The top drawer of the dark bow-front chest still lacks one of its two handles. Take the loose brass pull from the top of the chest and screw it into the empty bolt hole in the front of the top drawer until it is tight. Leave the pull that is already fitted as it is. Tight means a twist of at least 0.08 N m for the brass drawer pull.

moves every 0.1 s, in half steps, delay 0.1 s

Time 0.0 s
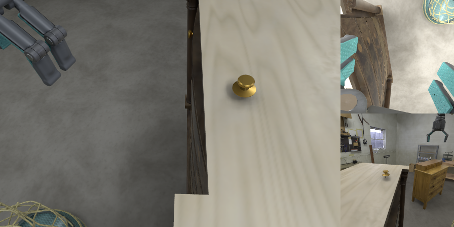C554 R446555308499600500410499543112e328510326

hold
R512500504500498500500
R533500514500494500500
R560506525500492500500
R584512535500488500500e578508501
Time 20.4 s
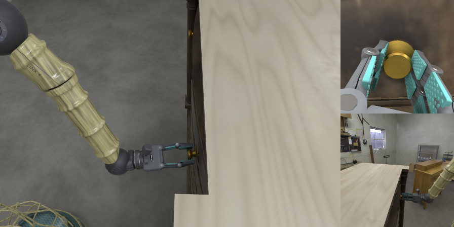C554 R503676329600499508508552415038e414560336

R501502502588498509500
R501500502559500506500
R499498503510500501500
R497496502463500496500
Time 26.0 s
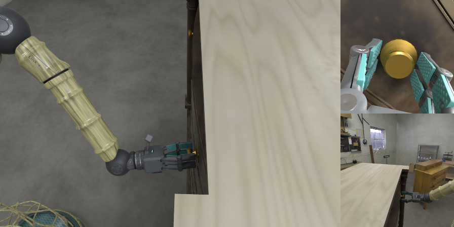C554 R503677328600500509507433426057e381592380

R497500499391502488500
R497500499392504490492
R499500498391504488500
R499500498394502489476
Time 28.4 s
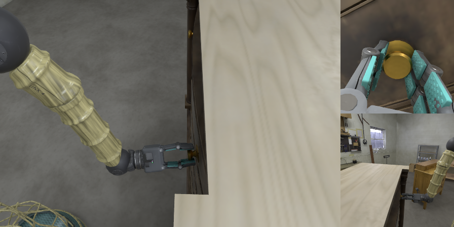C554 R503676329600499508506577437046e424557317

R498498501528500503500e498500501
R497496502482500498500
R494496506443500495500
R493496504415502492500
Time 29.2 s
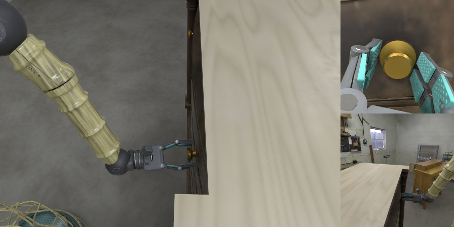C554 R503676329600499509509517402057e400570358

R496500501408502492500
R496498501438502493500
R499498498458502494500
R501502497463502496500
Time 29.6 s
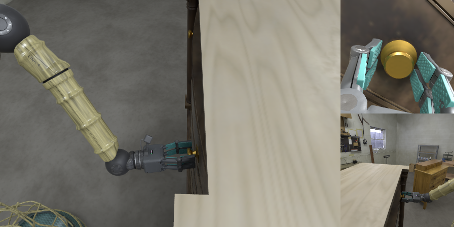C554 R503676329600500510509461408057e389582372

R500502500464502497500e471534529
R498498501464502497500
R497498499451502494500
R498500497428502493500e451574542
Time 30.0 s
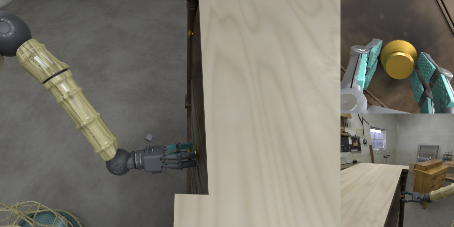C554 R503676328600500509506433426057e380594381

R498502501411502492500e447582543
R498500501401502492500
R497500499395502491492
R496500498392502490500
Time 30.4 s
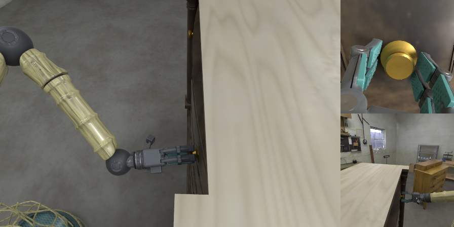C554 R503677328600500509501401487057e366616391

R497500499400500490476
R499500498420500491500
R499506498448502494500e481546503
R499506498482502498500e504488499
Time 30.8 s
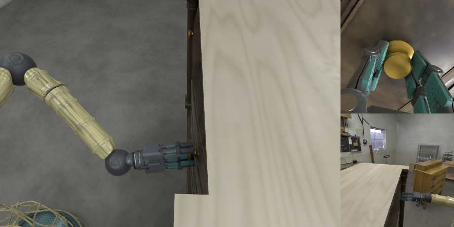C554 R503676328600500509495413549038e357636393

R499506498508500502500
R499506498518500502500e515470497
R499506498521500503500
R499506498521500503500
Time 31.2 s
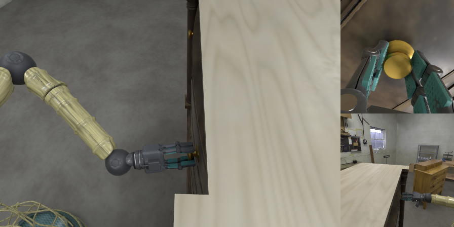C554 R503676328600499509495414551038e359631393

R499506498531500503500
R499506498567500506500
R499506498595498509500
R502506499600498510500
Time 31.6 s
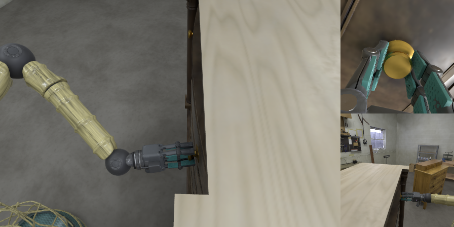C554 R503676328600499508497403524038e364620392

R500506500600498510500e567390456
R500506500603498510500
R500504500609498512500
R500504500612498512500
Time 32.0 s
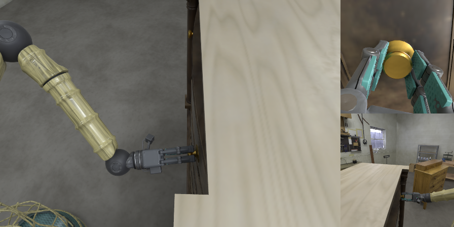C554 R503676328600498509503413450038e379596382

R500504500612498512500
R501504502612498512500
R501502502612498512500
R501502502612498512500e596422359
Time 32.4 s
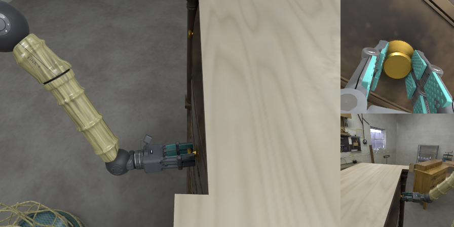C554 R503676328600498508508479403038e397573362

R501502502613498511500
R503500501613498511500
R501500502610498510500e586470337
R501500502592498508500
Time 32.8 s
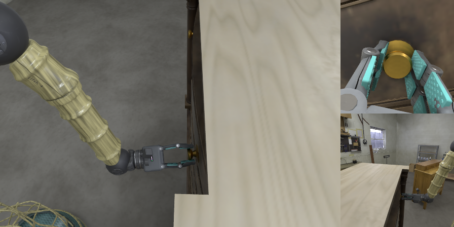C554 R503676329600499508507558419038e417559331

R501500502567498506500e542496415
R501500502538500503500e516500466
R502500503516500502500
hold
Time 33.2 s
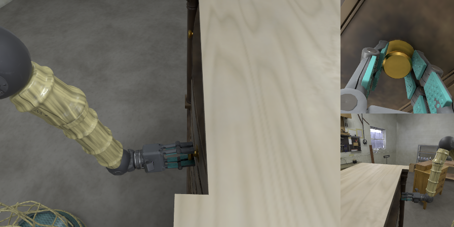C554 R503676329600499508504591458038e426557312

R501500502
R501500502503500501519
R501498502506500501500
hold
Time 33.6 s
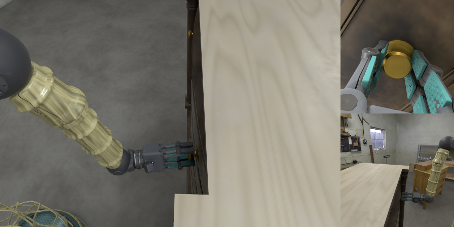C554 R503676329600499508504591459046e426557311

R498496501487500499500
R498496501459500496500
R497498502428500493500
R496500505405502491500e430522640
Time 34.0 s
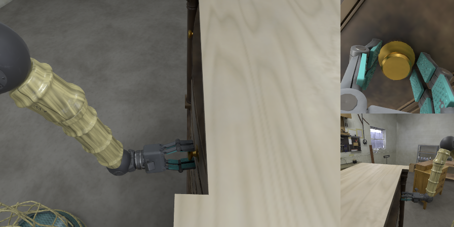C554 R504676328600499509506581441057e420558325

R497500502393502492500
R497502499391502491500
R497502499392502490500e409570638
R497500502392502490500
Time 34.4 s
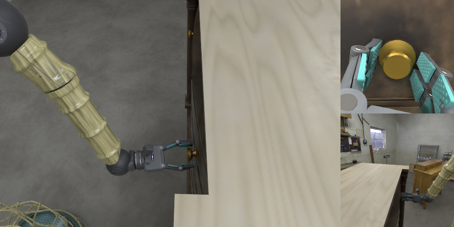C554 R504676328600500509509523403057e406565350

R498502501392502490500e409592616
R497502499391504488500
R497502499391504488500
R497502499392502490500e417618577
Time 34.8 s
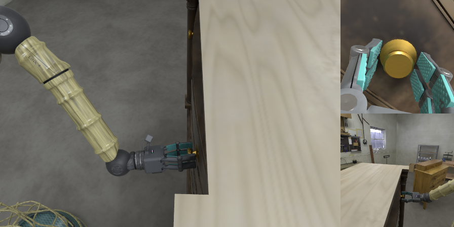C554 R503677328600499509506435425057e381593380

R499500498391502491500
R498500497392504490492
R497502499391502488500
R497502499394502489478
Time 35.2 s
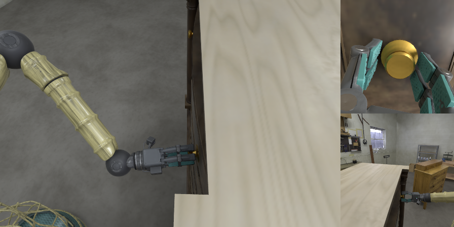C554 R504677328600500509501401487055e369613390

R499500498412502491500
R499506496439502495500
R499510496487502499500
R499508496533502502500
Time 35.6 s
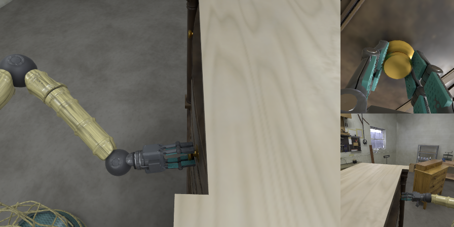C554 R503676328600499509495414551038e357636394

R501508497569500507500
R501508497596498510500
R501508497609498512500
R499506498609498512500
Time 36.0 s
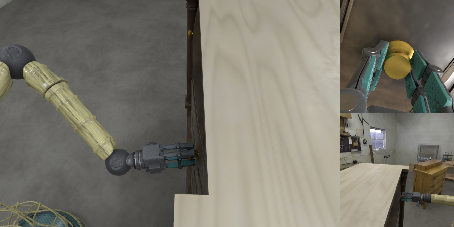C554 R503676328600498509498400507038e364620392

R500506500609500512500
R500506500610500513500
R500504500610498513500
R500504500610498510500e595384401
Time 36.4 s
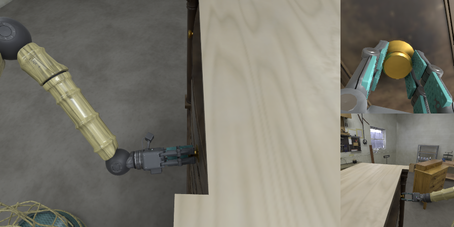C554 R503676328600499508505434425038e385586376

R500504500610498510500
R500502500609498512500
R500502500609498512500e593420366
R500500500610498510500
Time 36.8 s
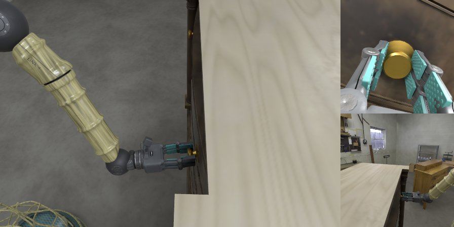C554 R503676328600499508508511401038e405566350

R500500500610498510500e592446342
R500498500608498510519
R500498500590498509500
R501498502565498507500
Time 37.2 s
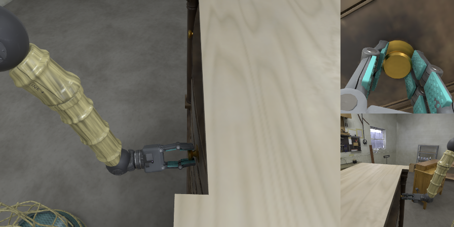C554 R503676329600499508506573432038e419558325

R499498503517500501500
R497498502469500497500
R496500505429500495500e451510603
R495500503403502492500
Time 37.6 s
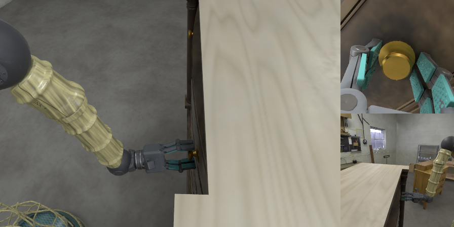C554 R504676329600500509506579438057e419558326

R497500502394502489500
R498500501392502490500e412556643
R497502499391502491500
R498502497391502491500
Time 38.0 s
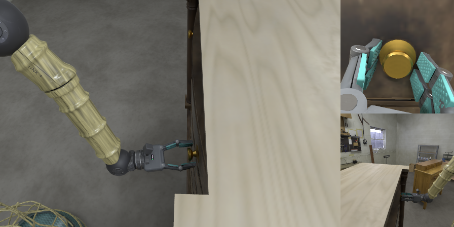C554 R504676329600499509509519402057e405566351

R497500499392504490500e410594613
R497500499392504490500
R497502499392502490500
R499502498392502490500
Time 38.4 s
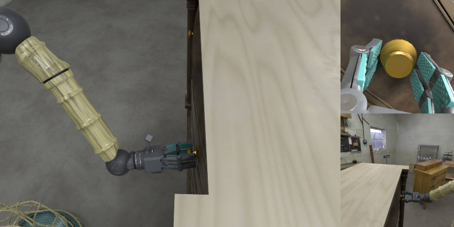C554 R503677328600500509507432427057e381593380

R499500498391502488500
R499500498391502488492
R498502497391504488500
R498500497394504489482
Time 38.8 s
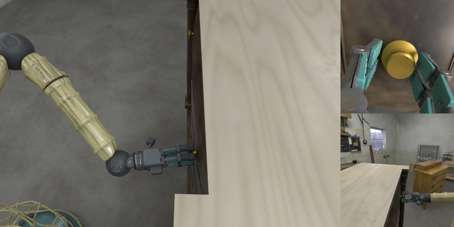C554 R504677328600500510501400491051e368615390

R498500497412502491500
R499506496439502495500
R499510496486502500500
R499508496533502502500
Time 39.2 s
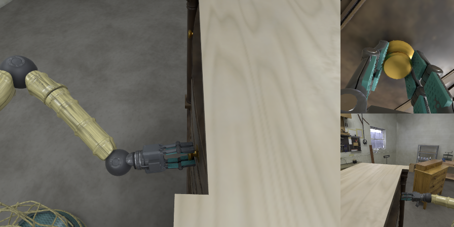C554 R503676328600499509494416554038e356638394

R499508496572500507500
R501508497598498509500
R501508497606498511500
R501508497610500513500
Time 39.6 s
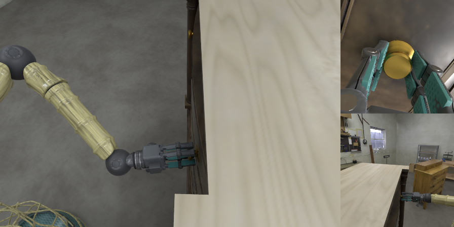C554 R503676328600498509497401510038e364622392

R499506498612500512500
R499506498612498512500e590362426
R499506498610498513500
R500504500610498513500
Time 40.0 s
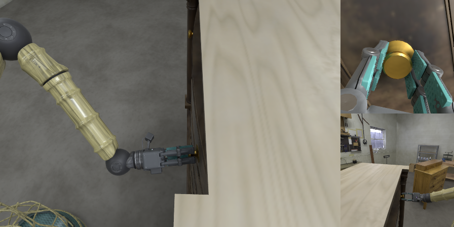C554 R503676328600498509504426433038e381593380

R500504500612498512500
R500502500610498510500
R500502500610498510500e596416363
R500502500612498512500
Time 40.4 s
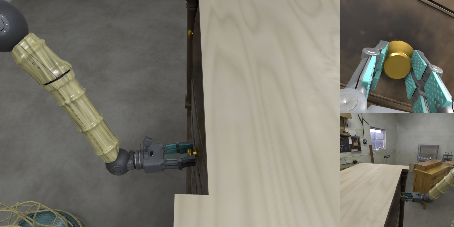C554 R503676328600498508509510401038e405566350

R500500500612498512500
R500500500608498510500e588464343
R500498500589500508500
R500498500567500506500
